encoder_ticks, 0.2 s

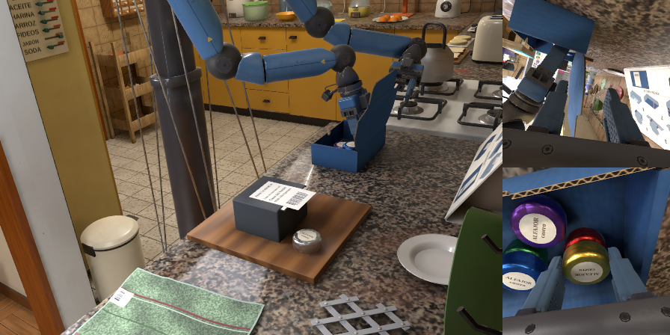R joints -39 16 76 -12 -79 42, 500 69 48, 31 -1 -95, 3 100 0, 53. L joints 25 27 51 62 -104 -103, 545 225 127, 6 -92 -39, 99 12 -12, 44. Torso joints 841. Base. Camera 921 -1085 542, -52 74 -43, 83 55 -8
1603,2227,2918,1915,1154,2523,53,2337,2351,2632,2756,861,878,44,841,0,0,2048

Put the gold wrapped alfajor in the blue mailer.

1603,2229,2916,1915,1153,2522,68,2337,2351,2630,2756,861,877,44,841,0,0,2048
